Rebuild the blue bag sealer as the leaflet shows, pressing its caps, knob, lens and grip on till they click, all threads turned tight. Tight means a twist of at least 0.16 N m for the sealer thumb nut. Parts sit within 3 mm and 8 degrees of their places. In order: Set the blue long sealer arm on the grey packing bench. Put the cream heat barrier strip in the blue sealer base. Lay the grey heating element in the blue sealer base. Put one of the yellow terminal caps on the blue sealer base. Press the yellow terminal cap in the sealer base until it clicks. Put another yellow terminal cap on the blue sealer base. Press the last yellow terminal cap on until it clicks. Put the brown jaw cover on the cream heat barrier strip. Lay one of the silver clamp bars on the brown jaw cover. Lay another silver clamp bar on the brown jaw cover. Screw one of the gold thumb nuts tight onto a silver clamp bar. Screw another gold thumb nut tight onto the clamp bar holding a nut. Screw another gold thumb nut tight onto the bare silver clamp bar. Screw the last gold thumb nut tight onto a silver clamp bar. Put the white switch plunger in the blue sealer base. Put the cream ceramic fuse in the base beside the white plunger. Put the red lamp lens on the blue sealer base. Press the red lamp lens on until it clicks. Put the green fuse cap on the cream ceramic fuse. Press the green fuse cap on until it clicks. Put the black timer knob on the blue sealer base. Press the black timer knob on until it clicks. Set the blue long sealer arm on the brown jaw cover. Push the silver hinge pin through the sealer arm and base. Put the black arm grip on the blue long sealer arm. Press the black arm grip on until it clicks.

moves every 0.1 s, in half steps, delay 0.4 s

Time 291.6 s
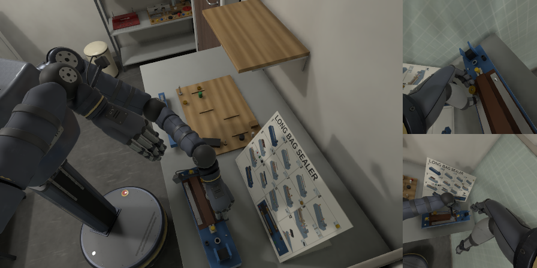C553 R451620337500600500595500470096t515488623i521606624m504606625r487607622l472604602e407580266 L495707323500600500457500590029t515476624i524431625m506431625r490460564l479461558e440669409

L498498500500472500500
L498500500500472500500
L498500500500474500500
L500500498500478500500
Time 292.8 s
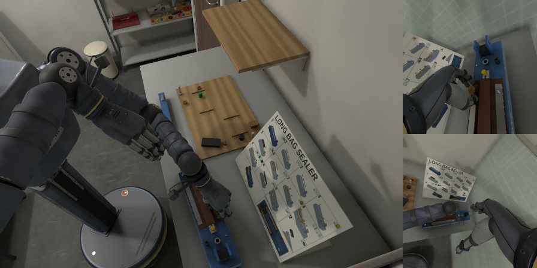C553 R451620337500600500595500470096t515488623i521606624m504606625r487607622l472604602e407580266 L495707323501600500423501564029t515476624i524431625m506431625r490460566l479461559e435674407

Lt500495500i500505500m500504500
Lt500496500i500505500m500505500
Lt500496500i500505500
Lt500501500i500505500m500500501
Lt500492498i499504499m500504499r500499499
L500500502500508500500t502478492i498510496m499510495r500500497l500499498
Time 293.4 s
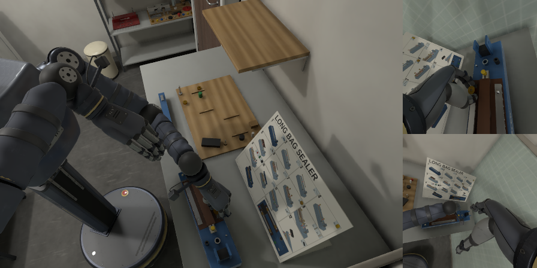C553 R451620337500600500595500470096t515488623i521606624m504606625r487607622l472604602e407580266 L495707323500600500423500564019t515470624i524436625m506436625r490460566l479461559e435674406

L500500502500514500500t502473490i498512495m499512494l501500497
L502500502500518498500t502475490r500500497l501499497
L502498502500518498500t501476491r500500497l501499498
L502498502500518500500t501473489i497514495m500512495r500500497l500500498
